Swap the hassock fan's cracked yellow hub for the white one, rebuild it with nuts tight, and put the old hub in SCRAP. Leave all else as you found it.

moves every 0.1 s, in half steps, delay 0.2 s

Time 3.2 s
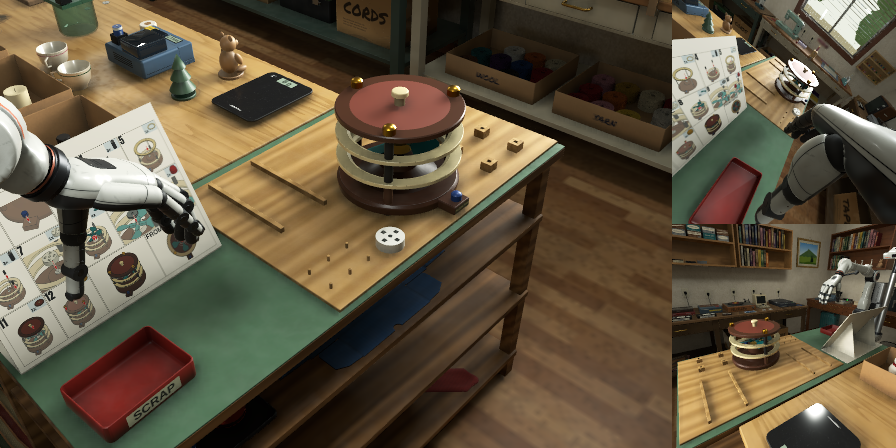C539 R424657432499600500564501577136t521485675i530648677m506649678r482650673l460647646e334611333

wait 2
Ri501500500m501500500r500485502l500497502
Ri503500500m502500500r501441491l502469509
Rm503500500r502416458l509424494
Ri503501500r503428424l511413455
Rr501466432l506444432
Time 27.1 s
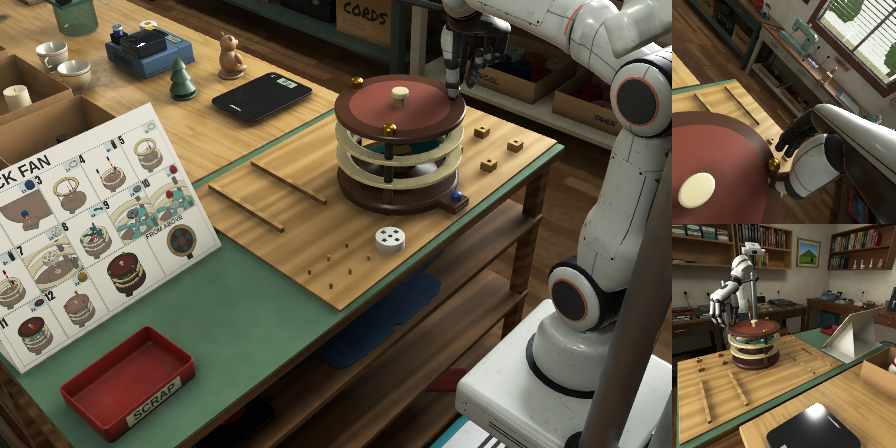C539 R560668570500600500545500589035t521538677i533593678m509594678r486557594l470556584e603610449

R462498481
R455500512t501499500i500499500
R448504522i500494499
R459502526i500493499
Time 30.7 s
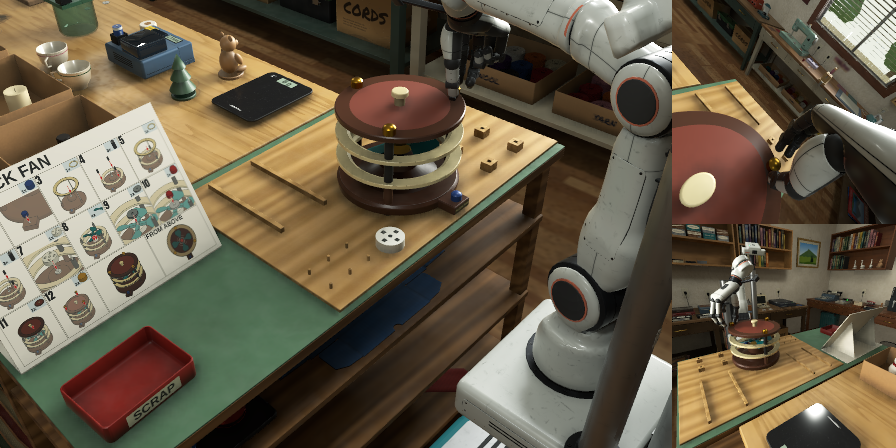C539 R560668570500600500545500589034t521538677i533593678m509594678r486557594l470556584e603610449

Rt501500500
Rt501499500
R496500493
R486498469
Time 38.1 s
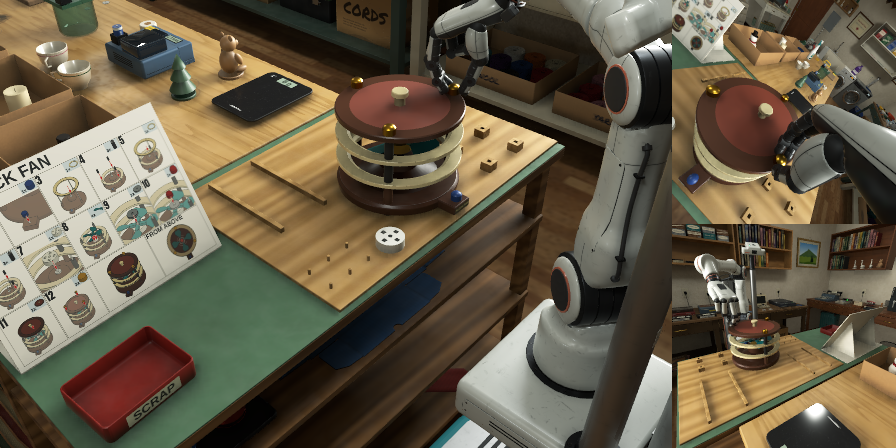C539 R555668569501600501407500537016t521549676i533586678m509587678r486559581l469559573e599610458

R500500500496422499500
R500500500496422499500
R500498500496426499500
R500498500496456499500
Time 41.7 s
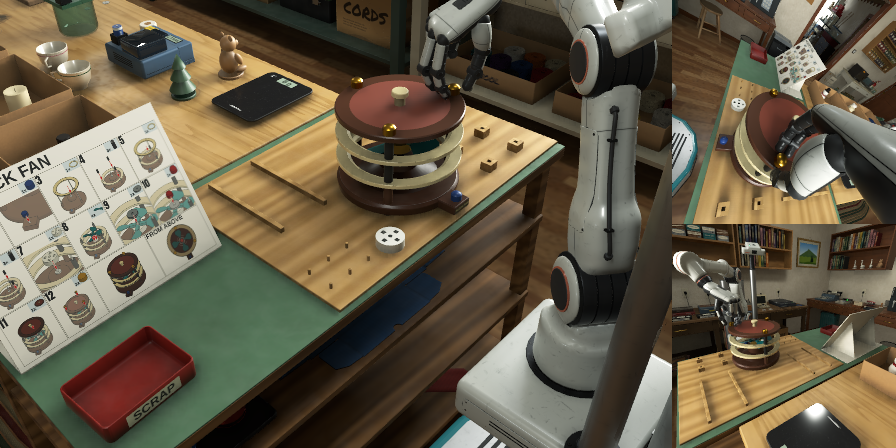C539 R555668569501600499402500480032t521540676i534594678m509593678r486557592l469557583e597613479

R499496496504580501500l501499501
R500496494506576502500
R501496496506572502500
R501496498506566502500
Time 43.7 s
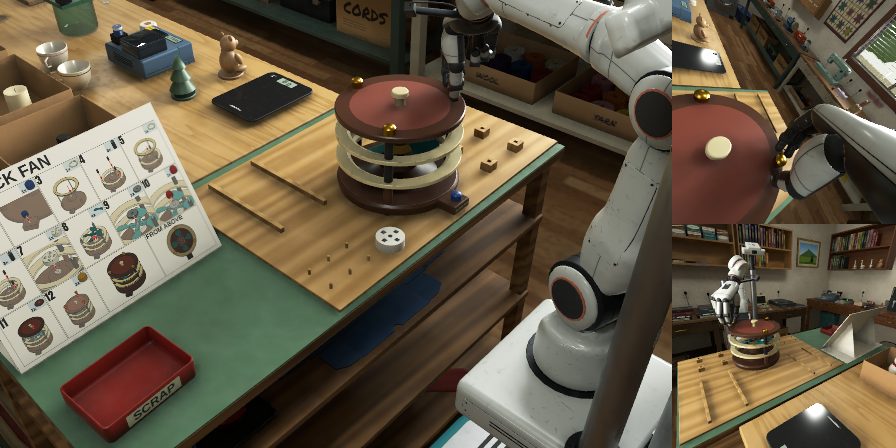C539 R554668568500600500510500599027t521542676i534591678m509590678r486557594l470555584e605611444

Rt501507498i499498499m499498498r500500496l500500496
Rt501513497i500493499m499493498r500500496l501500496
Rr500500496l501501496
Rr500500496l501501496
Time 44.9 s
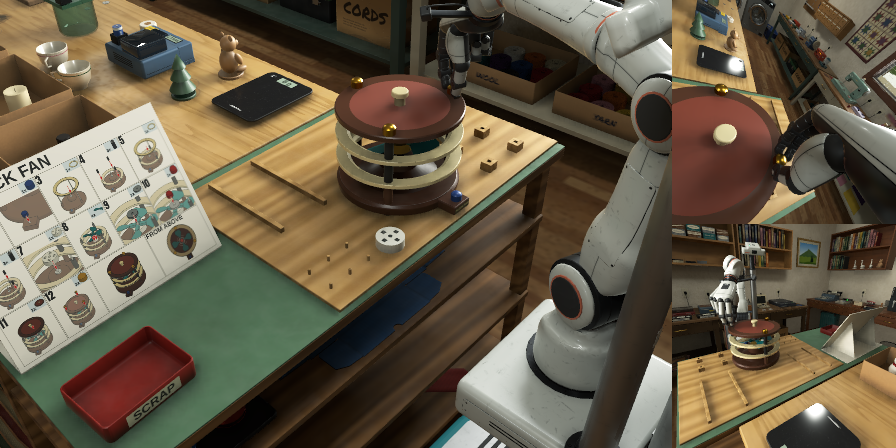C539 R555668568501600500479500598017t523549676i533588678m509586677r486558582l470558574e605611442

R502502499500444500500t499509497r500502498l500501499
R502502501499444502500
R502500501499442502500
R502500501498442501500
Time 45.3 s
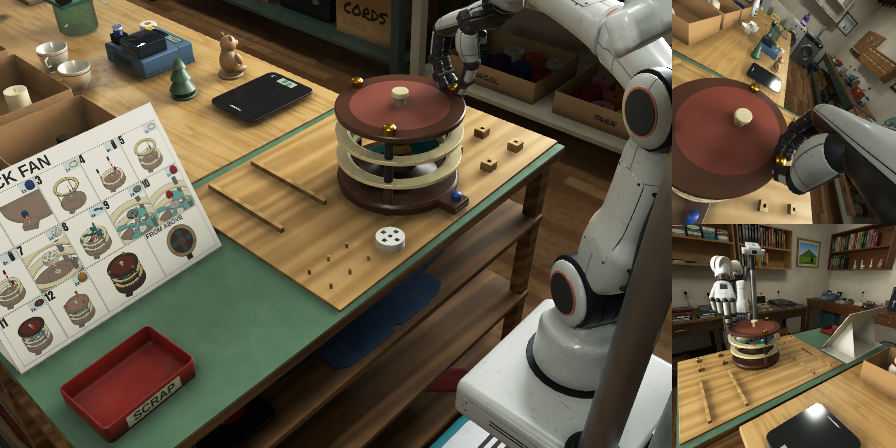C539 R555668569501600501440500580017t522549676i533587677m509586677r486560580l469559572e602611444

R502502501498438501500
R502502501498434501500
R502502501498430501500
R502502501496424499500
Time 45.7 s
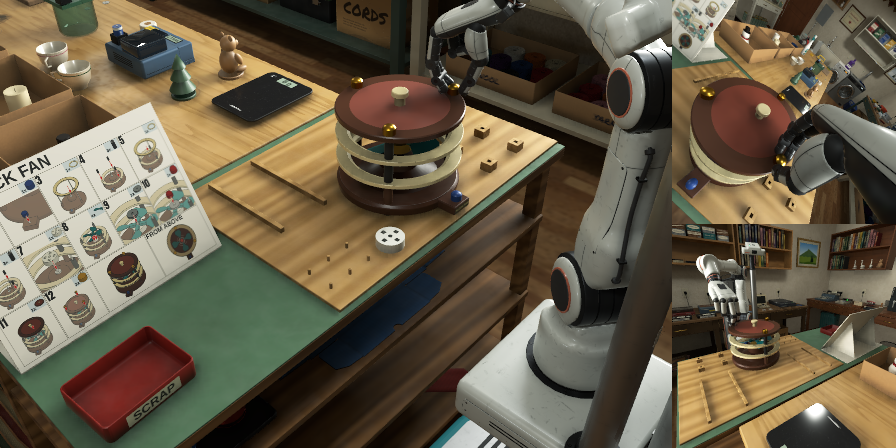C539 R555668569501600501410500543017t522549676i533587677m509586677r486560579l469560572e599610456

R502502501496420499500
R499502502496418499500
R499502502494420498500
R500502500494442498500
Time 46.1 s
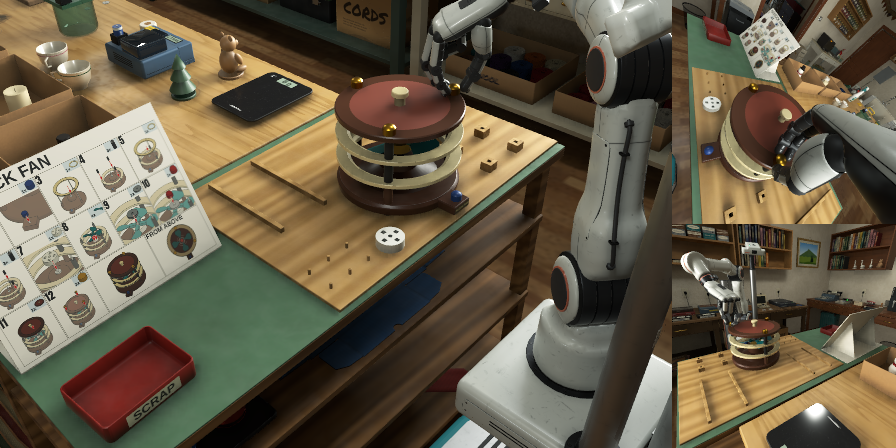C539 R555668569500600502401500484017t522549676i533587677m509586677r486560579l469560572e597612476

hold
R501500498496496499500
hold
hold
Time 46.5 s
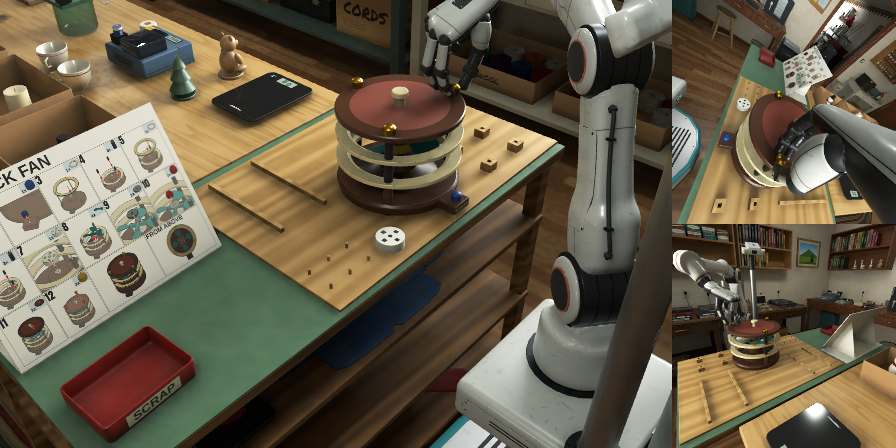C539 R555668569500600501409500459017t522548676i533587677m509586677r486560579l469560572e596615485

hold
hold
R501496498
R501494498
R501492498
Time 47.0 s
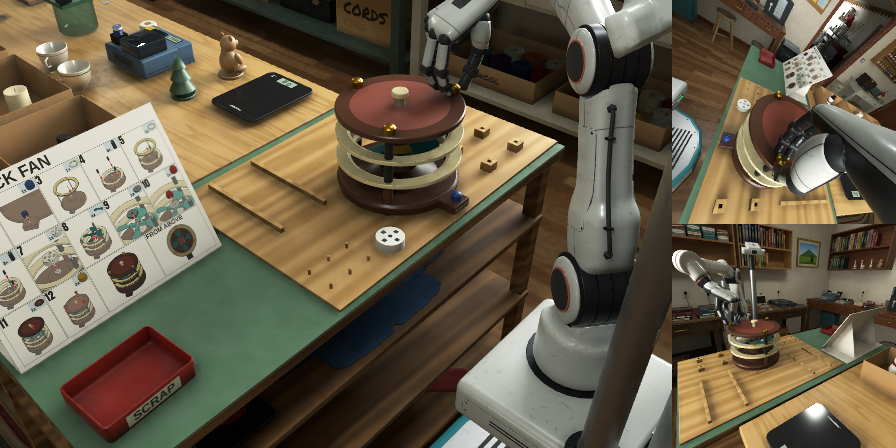C539 R555667569500600500409500460017t521548676i533587677m509586677r486560579l469560572e595615486

R501490498
R501490498
R501490498
hold
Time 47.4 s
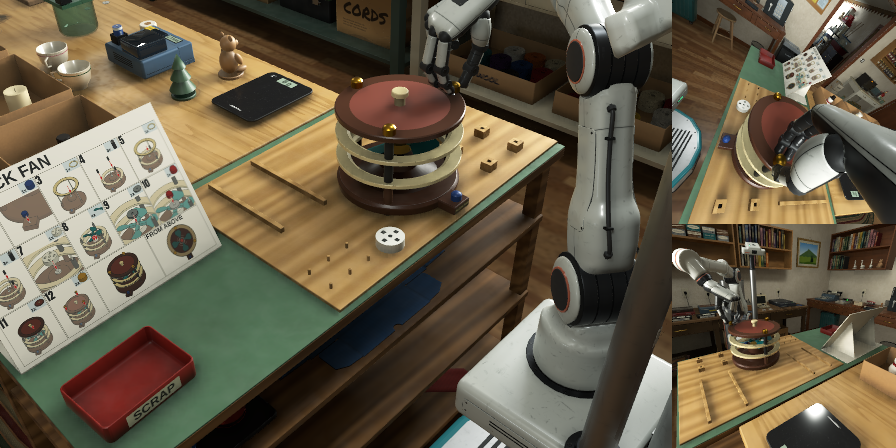C539 R555666569500600500409500460017t522548676i533587677m509586677r486560579l469560572e595615486

hold
R501496498
R499484496
R492468491500504500500
R469448472500520500500
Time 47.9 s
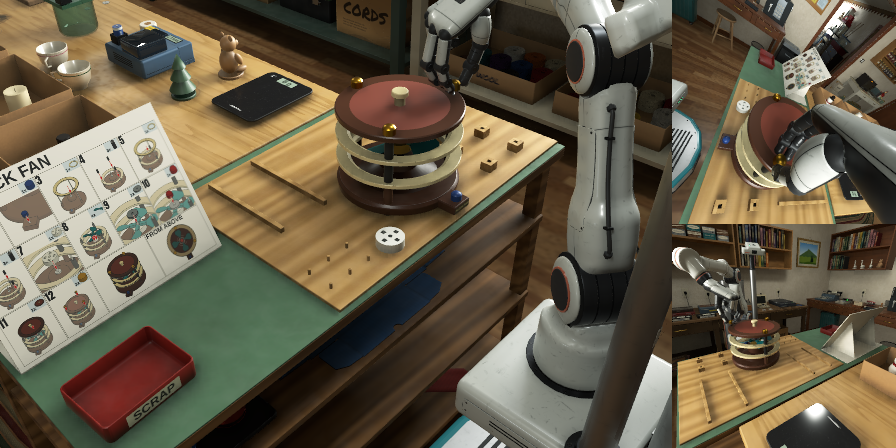C539 R555665569500600500409500460017t522548676i533587677m509586677r486560579l469560572e595615486

R444432450500538500500
R433428437502546501500
R430434434502548501500
R424446432501548502500
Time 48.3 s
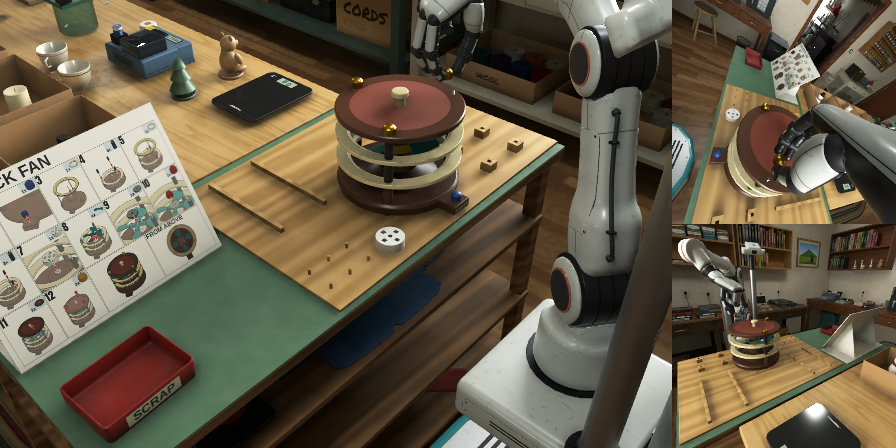C539 R546653562501600499402501478017t522548676i533587677m509586677r486560579l469560572e595612474

R421458429503548503500
R419474427503548503500
R419488427503546503500
R423514430503542505500
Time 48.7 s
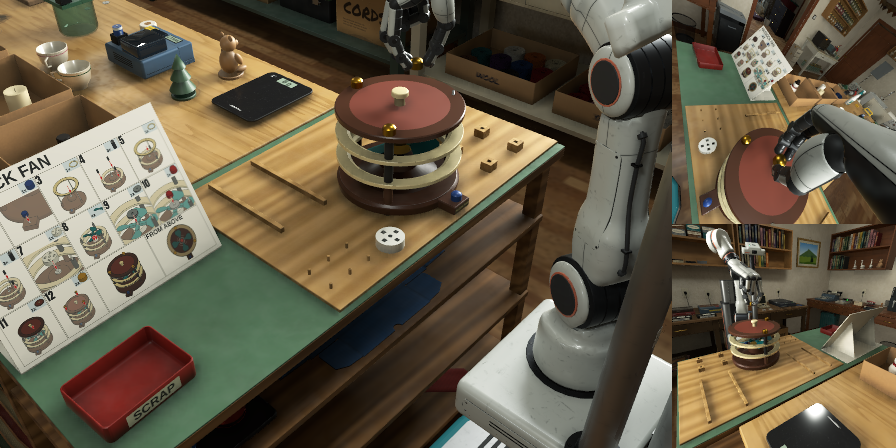C539 R529643547502600499401502515017t522548676i533587677m509586677r486560579l469560572e599610455

R424536432503538505500
R436548442503540503500
R447552453501542502500
R454556458501542504500
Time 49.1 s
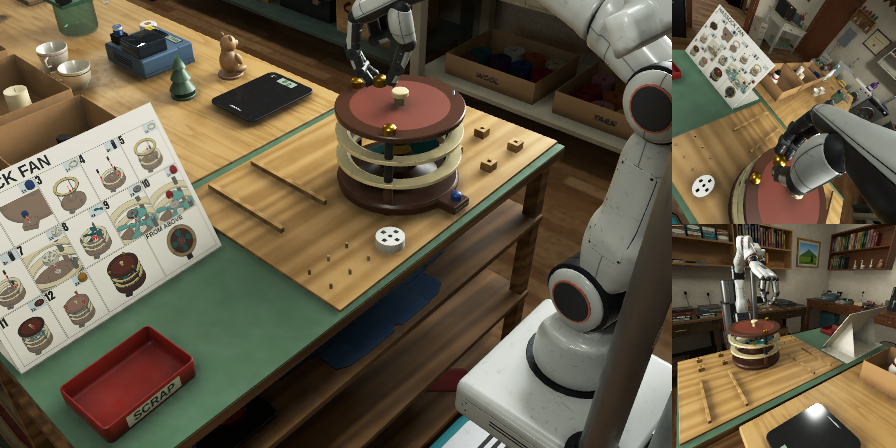C539 R512648533502600499411503546017t522548676i533587677m509586677r486560579l469560572e608611446

R455560460503542505500
R457564461503540503500
R457570462501540502500
R455578462499542502500
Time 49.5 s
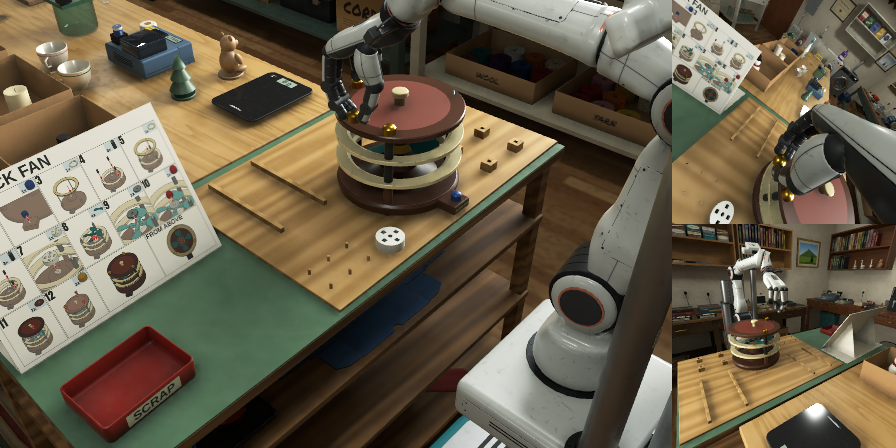C539 R502661524501600499431501573017t522548676i533587677m509586677r486560579l469560572e613611447

R453582459500542500500
R452588457500544500500
R449594454500546500500
R450590456499544502500
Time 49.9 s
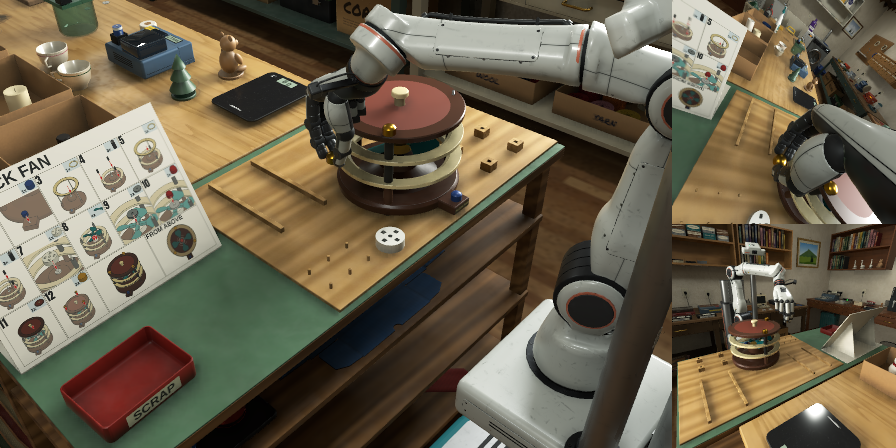C539 R492678515501600500458501591017t522548676i533587677m509586677r486560579l469560572e606610453

R452592459498544501500
R452594459498546499500
R462582466498538499500
R479564479500520500500
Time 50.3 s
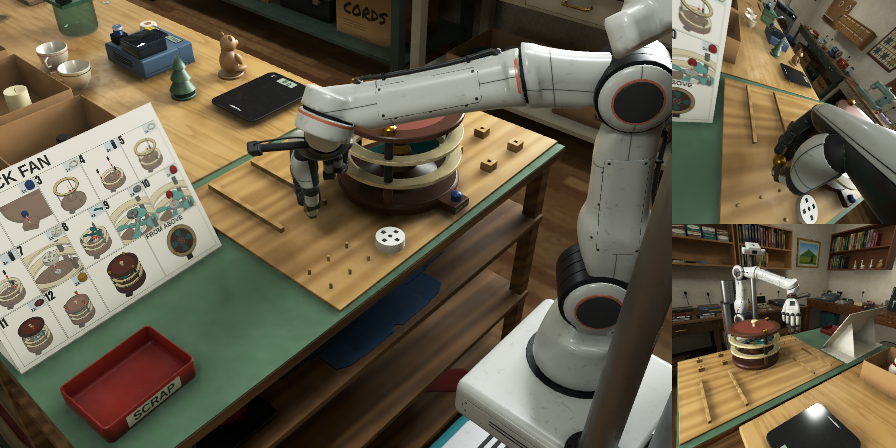C539 R481699505500600500492500600017t522548676i533587677m509586677r486560579l469560572e585611458

R494544492
R500526500498500501500
R502518501
R502510501
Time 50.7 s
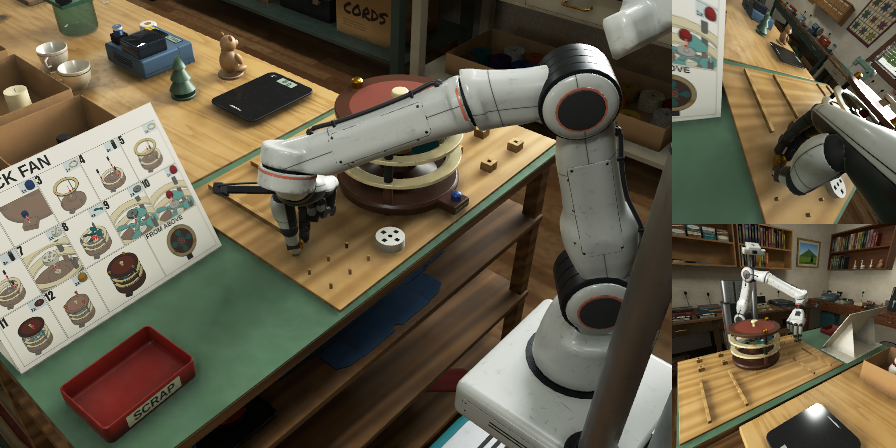C539 R476713501501600500506500600017t522548676i533587677m509586677r486560579l469560572e576613458

hold
hold
R502498501
hold
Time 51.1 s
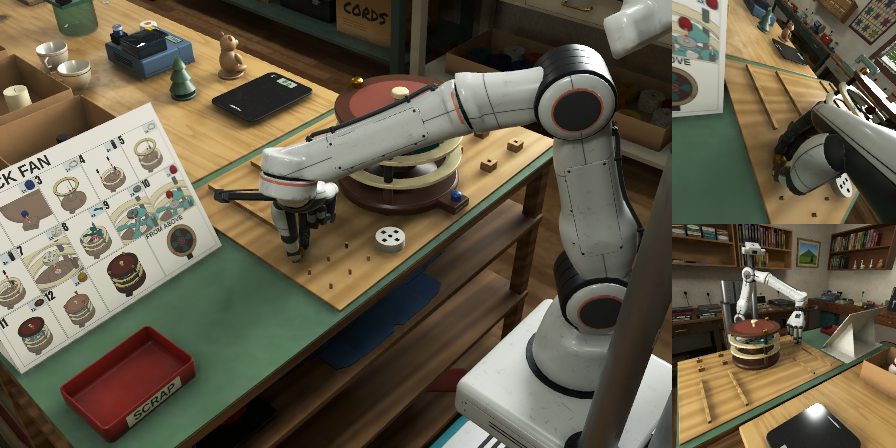C539 R476715501500600499506501600017t522548676i533587677m509586677r486560579l469560572e575613458

hold
Rt501509498r499501500
hold
R504498501
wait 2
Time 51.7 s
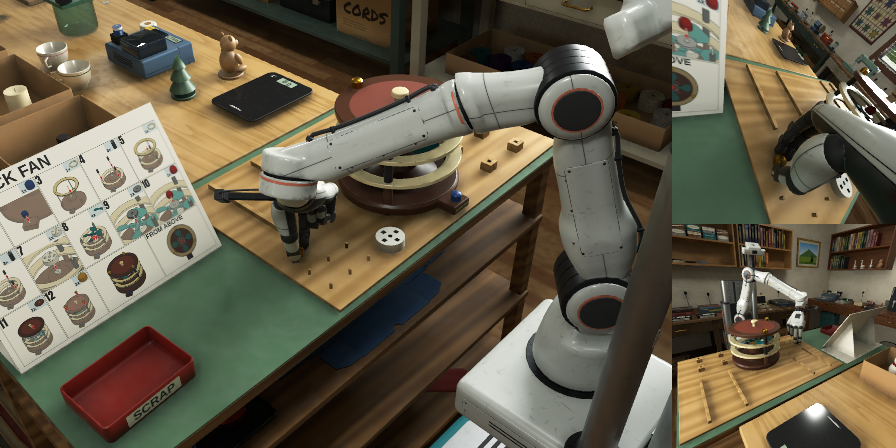C539 R476715501500600499506501600017t522548676i533587677m509586677r485561580l469560572e575613458

hold
Rt500505498i499497499m500498499
Rt500501500i500499500m500499500
R502496501t500499500i500501500m500501500
Rt500499500i500502500m500502500
Rt500498500i500503500m500503500
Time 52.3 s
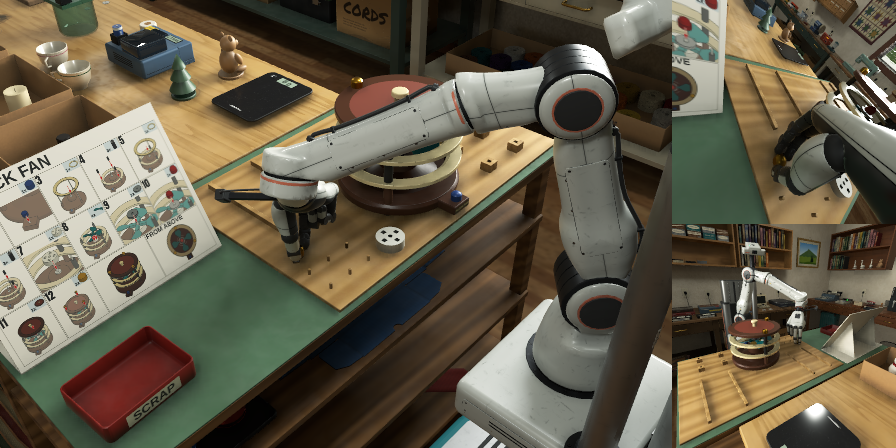C539 R476715501500600499506501600019t522547676i533587678m509586678r485561580l469560572e575613458

Rt500498500i500503500m500503500
Rt500495500i500504500m500505500r500498503l500499502
Rt500495500r500499505l501497507
Rm500503500r500499505l501498505
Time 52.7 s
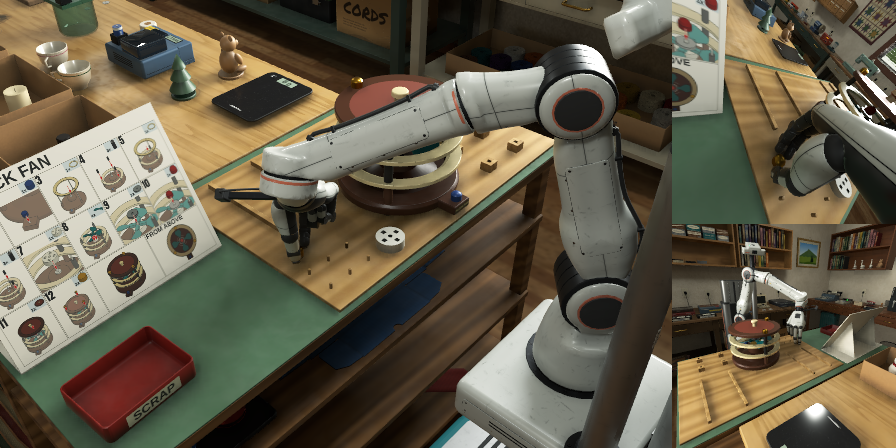C539 R476715501500600499506501600025t522544676i533591677m509590678r485560580l469559573e575613458

Rt500498500r500498509l501498507
Rr500498507l501499506
Rr500499507
R502486501r500500503
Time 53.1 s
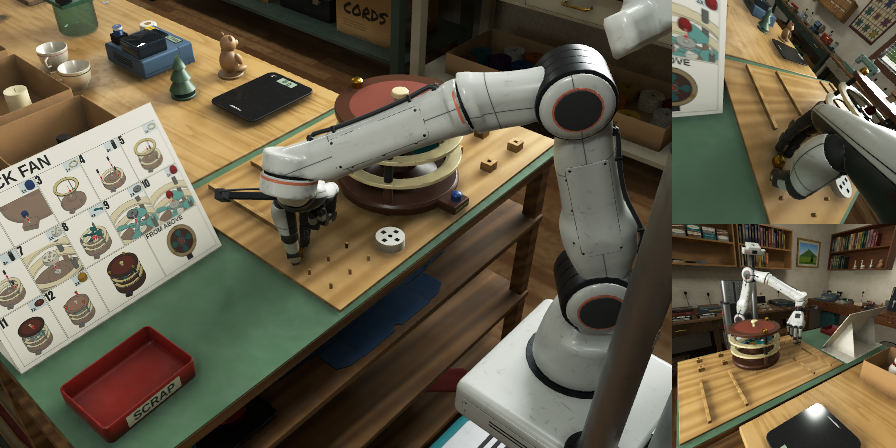C539 R476715501500600499506501600032t521540676i533593677m509593678r486557590l469556581e575613458

R503462503r500500502l501500502
R507436510500504500500
R515420527500508500500
R520412545500512500500t500499500
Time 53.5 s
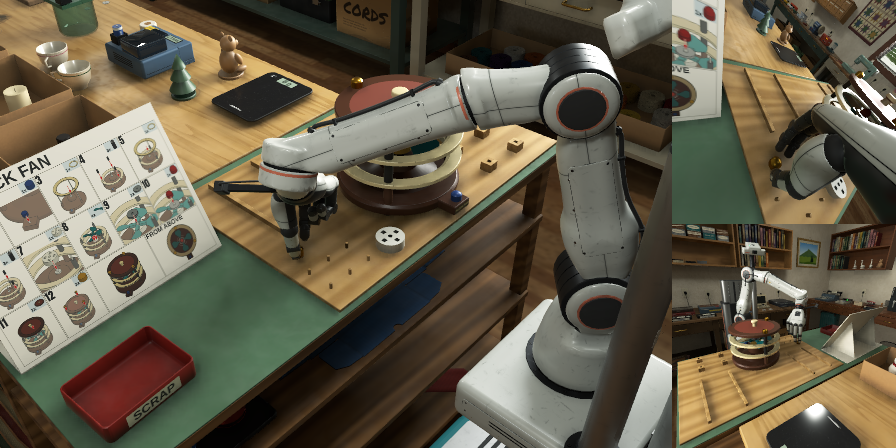C539 R477707502500600499507501600032t521540676i533593677m509593678r486557593l470556585e578613458

R525406557500514500500
R528408560500516500500
R530406561501518498500
R530406563502518499500
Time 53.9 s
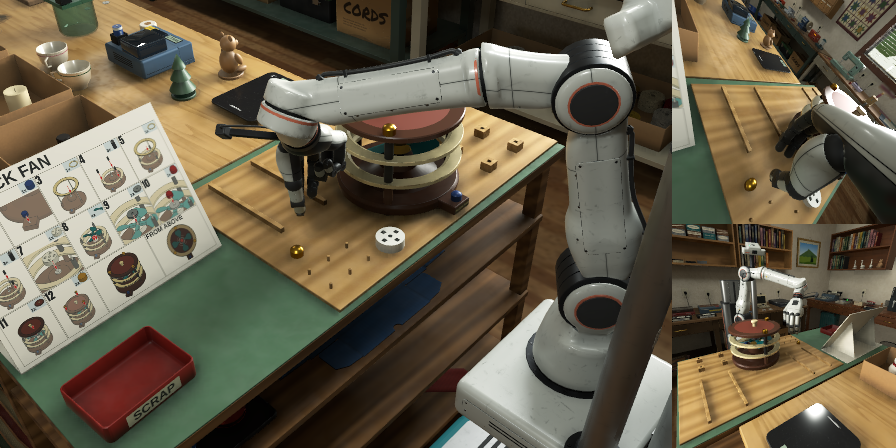C539 R481687513499600499518501598033t521539676i533593677m509593678r486557594l470556585e582612459

R529410567502518499500
R533414572501518498500
R534424577501518498500
R536432583502520499500
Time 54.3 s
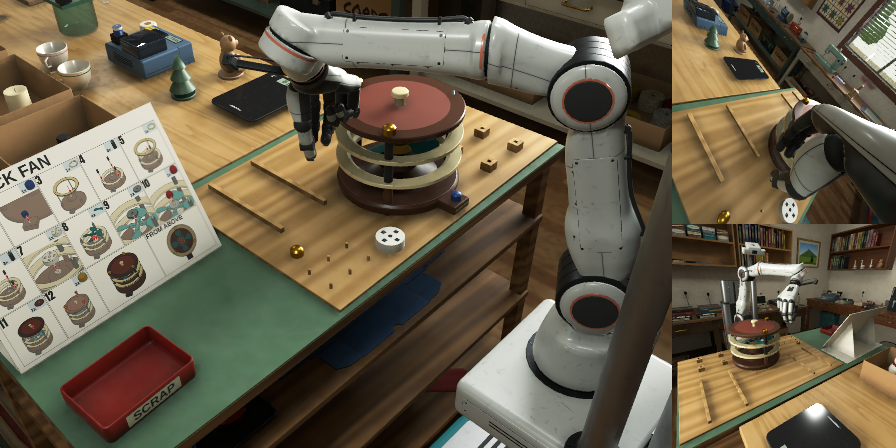C539 R488667528500600499531501595033t521539676i533593677m509593678r486557594l470556585e580612462

R541442589502518499500
R543456596501516498500
R546470601500516500500
R547484605502518501500
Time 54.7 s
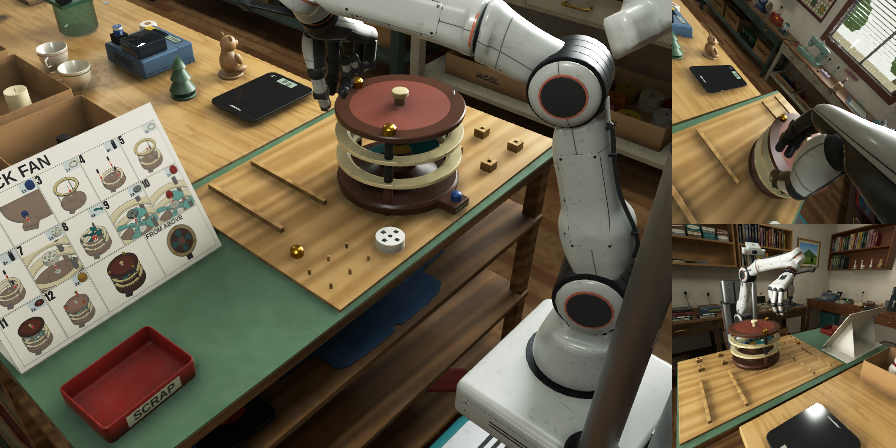C539 R496655547500600499543501590033t521539676i533593677m509593678r486557594l470556585e575614468

R547494605502520499500
R543500596502518499500
R537502581502514499500
R527500558504508499500
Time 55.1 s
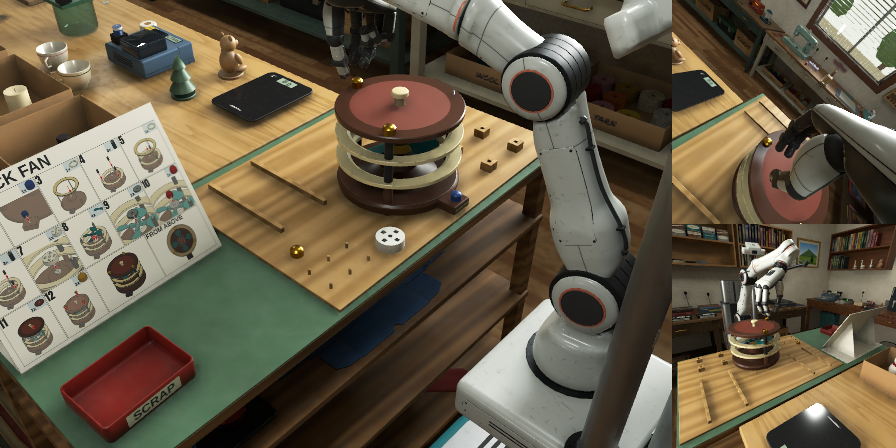C539 R505653569500600499555501583033t521539676i533593677m509593678r486557594l470556585e570618478

R516502532
R508502515502502501500
hold
R502500501
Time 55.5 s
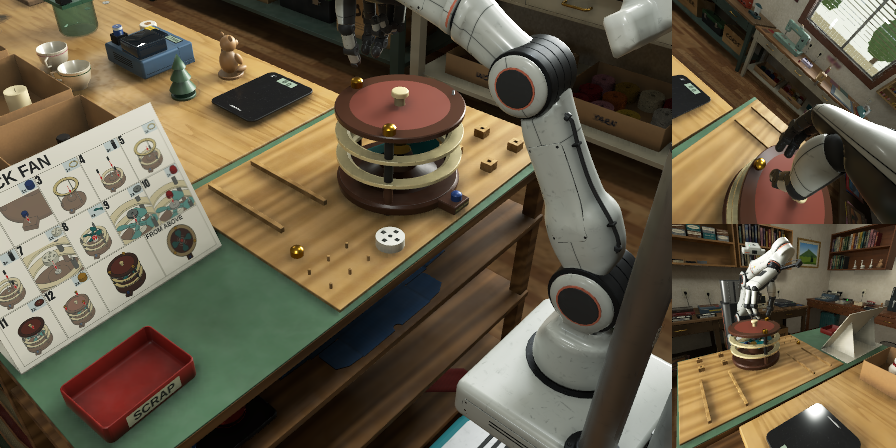C539 R509653578500600499559501581033t521539676i533593677m509593678r486557594l470556585e568620483

R502498499
hold
hold
hold
hold
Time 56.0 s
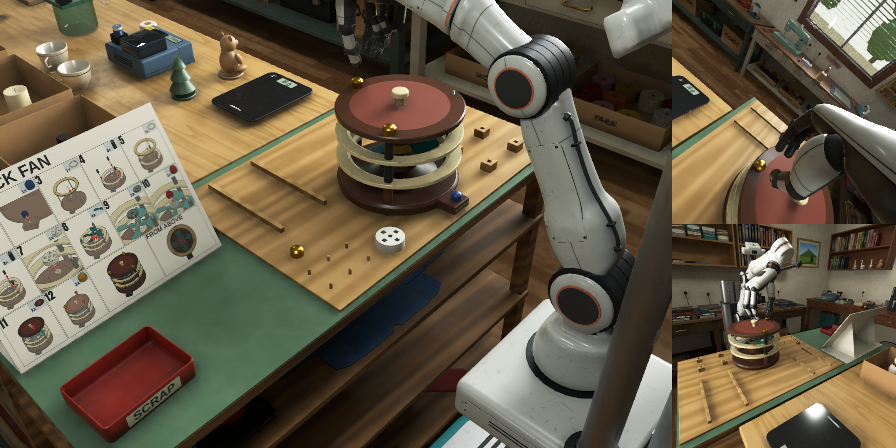C539 R509654579500600500559500581033t521539676i533593677m509593678r486557594l470556585e568620483

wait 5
R503498497
hold
hold
hold
R493510502
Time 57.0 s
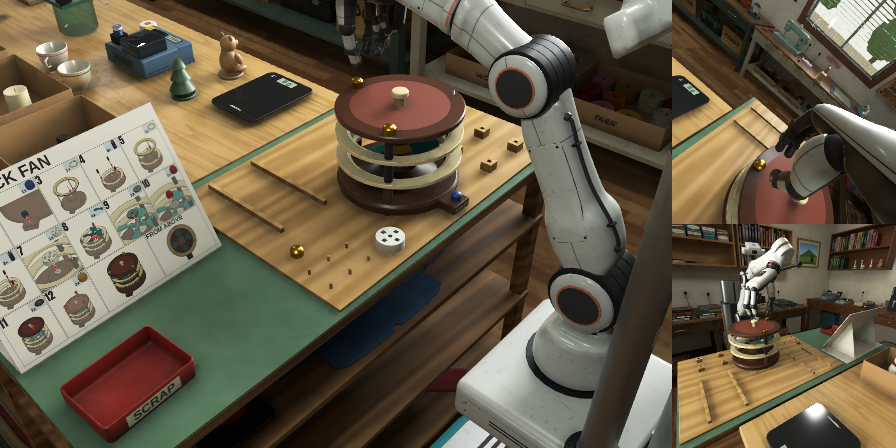C539 R510654578500600500559500581033t521539676i533593677m509593678r486557594l470556585e568620483

R486522506
R484532506
R488536505
R494536500502500501500
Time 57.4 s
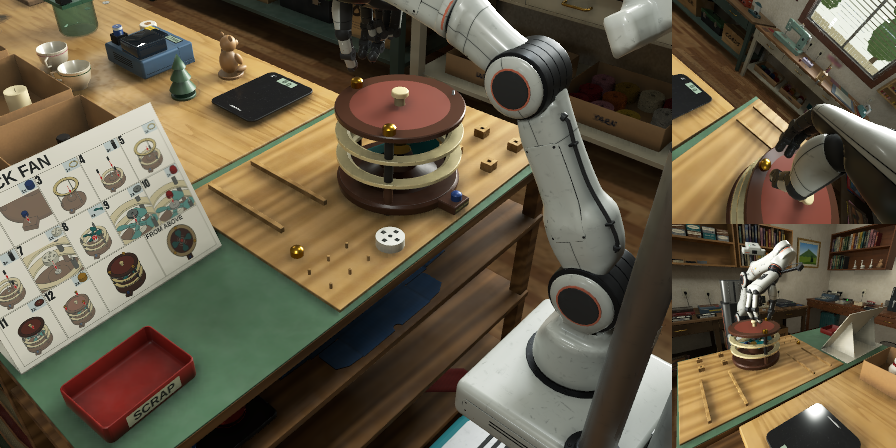C539 R507658580500600500559500581033t521539676i533593677m509593678r486557594l470556585e567621484

R500534500
R502528499
R502522499
R502512499
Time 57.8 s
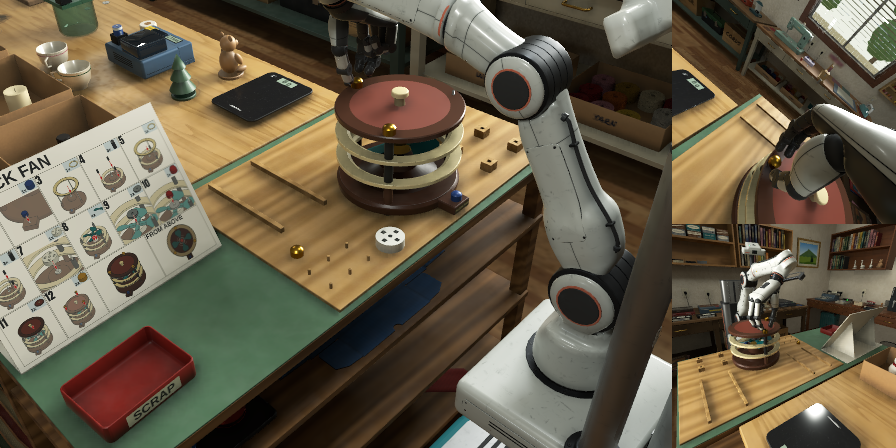C539 R506666580500600500559500581033t521539676i533593677m509593678r486557594l470556585e568620483

R502504501
hold
R502500499
Rt500501500i500499500m500498500
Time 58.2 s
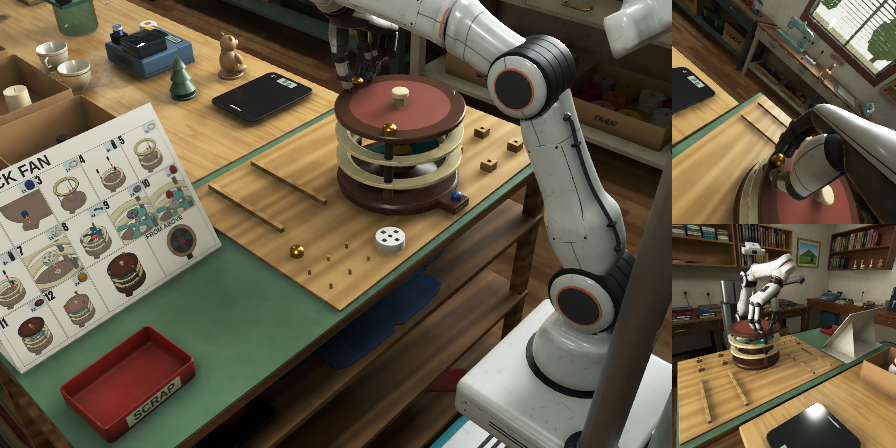C539 R506668580500600500559500581033t521539676i533593677m509593678r486557594l470556585e568620483

Rt500507500i500494500m500492500
Rt500511500i500490500m500489500
R500500500i500490500m500496500
Rt500503500i500503500
